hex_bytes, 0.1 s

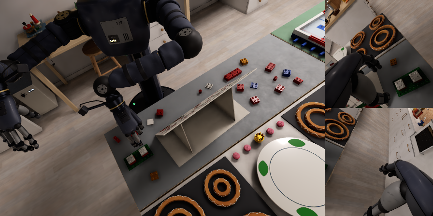R -504 461 264, 0 100 0, 29 0 -96, 96, tips 15 -12 123, 21 106 124, 4 106 125, -13 107 122, -28 104 102. L -227 626 295, 0 100 0, -55 0 83, 59, tips 15 -11 124, 23 -84 125, 6 -85 125, -10 -40 66, -22 -39 60. Base. Camera 796, -15 83 54, 98 17 0

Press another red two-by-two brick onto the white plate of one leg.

8008008008008008000008008008008008008008008008008008008008008008007E375E70A8008017E672D800800800800837801800838800800800800800800800800800800
